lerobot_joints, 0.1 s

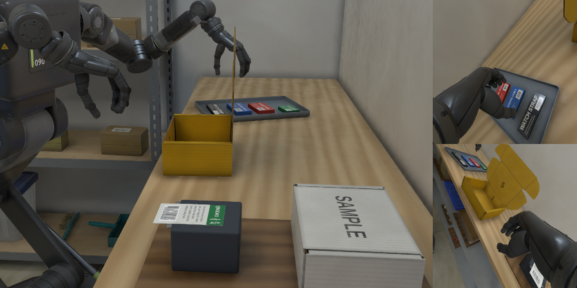R joints 46 64 -22 120 95 -73 -13, 414 -229 1023, 10 14 -99, 55 82 17, 25, tips 15 27 125, 21 67 125, 4 67 125, -13 67 121, -27 69 109. L joints -3 60 37 110 66 -88 3, 382 515 967, 0 -1 -100, -100 -3 0, 69, tips 15 -5 125, 21 -89 125, 4 -89 125, -12 -89 122, -27 -88 109. Torso joints 270. Base. Camera 1046 -1102 1302, -38 87 -32, 91 40 1
{"right_j1.pos": 46.3, "right_j2.pos": 64.5, "right_j3.pos": -22.4, "right_j4.pos": 119.7, "right_j5.pos": 94.8, "right_j6.pos": -73.3, "right_j7.pos": -12.6, "right_grip.pos": 26, "right_thumb_x.pos": 15.0, "right_thumb_y.pos": 26.7, "right_thumb_z.pos": 124.6, "right_index_x.pos": 21.0, "right_index_y.pos": 67.0, "right_index_z.pos": 125.1, "right_middle_x.pos": 4.1, "right_middle_y.pos": 66.9, "right_middle_z.pos": 125.0, "right_ring_x.pos": -12.7, "right_ring_y.pos": 67.2, "right_ring_z.pos": 121.5, "right_little_x.pos": -27.4, "right_little_y.pos": 69.2, "right_little_z.pos": 109.3, "left_j1.pos": -3.0, "left_j2.pos": 60.2, "left_j3.pos": 37.1, "left_j4.pos": 110.0, "left_j5.pos": 65.8, "left_j6.pos": -88.3, "left_j7.pos": 2.6, "left_grip.pos": 72, "left_thumb_x.pos": 14.9, "left_thumb_y.pos": -4.7, "left_thumb_z.pos": 124.6, "left_index_x.pos": 21.1, "left_index_y.pos": -89.0, "left_index_z.pos": 125.3, "left_middle_x.pos": 4.1, "left_middle_y.pos": -89.2, "left_middle_z.pos": 125.0, "left_ring_x.pos": -12.3, "left_ring_y.pos": -89.5, "left_ring_z.pos": 121.8, "left_little_x.pos": -26.7, "left_little_y.pos": -87.9, "left_little_z.pos": 109.5, "t1.pos": 270.1, "forward.pos": 0.0, "left.pos": 0.0, "turn_left.pos": 0.0}

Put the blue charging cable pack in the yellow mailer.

{"right_j1.pos": 46.4, "right_j2.pos": 64.5, "right_j3.pos": -22.4, "right_j4.pos": 119.7, "right_j5.pos": 94.8, "right_j6.pos": -73.3, "right_j7.pos": -12.6, "right_grip.pos": 26, "right_thumb_x.pos": 15.1, "right_thumb_y.pos": 26.6, "right_thumb_z.pos": 123.9, "right_index_x.pos": 20.9, "right_index_y.pos": 67.1, "right_index_z.pos": 125.1, "right_middle_x.pos": 4.1, "right_middle_y.pos": 67.1, "right_middle_z.pos": 125.1, "right_ring_x.pos": -12.8, "right_ring_y.pos": 67.8, "right_ring_z.pos": 121.5, "right_little_x.pos": -27.4, "right_little_y.pos": 69.0, "right_little_z.pos": 109.2, "left_j1.pos": -1.9, "left_j2.pos": 59.4, "left_j3.pos": 31.7, "left_j4.pos": 111.2, "left_j5.pos": 49.7, "left_j6.pos": -88.6, "left_j7.pos": 23.8, "left_grip.pos": 72, "left_thumb_x.pos": 15.0, "left_thumb_y.pos": -4.7, "left_thumb_z.pos": 124.6, "left_index_x.pos": 21.0, "left_index_y.pos": -89.2, "left_index_z.pos": 125.3, "left_middle_x.pos": 4.2, "left_middle_y.pos": -89.4, "left_middle_z.pos": 125.1, "left_ring_x.pos": -12.3, "left_ring_y.pos": -89.7, "left_ring_z.pos": 121.8, "left_little_x.pos": -27.3, "left_little_y.pos": -91.0, "left_little_z.pos": 108.3, "t1.pos": 270.0, "forward.pos": -0.1, "left.pos": -0.2, "turn_left.pos": 0.0}
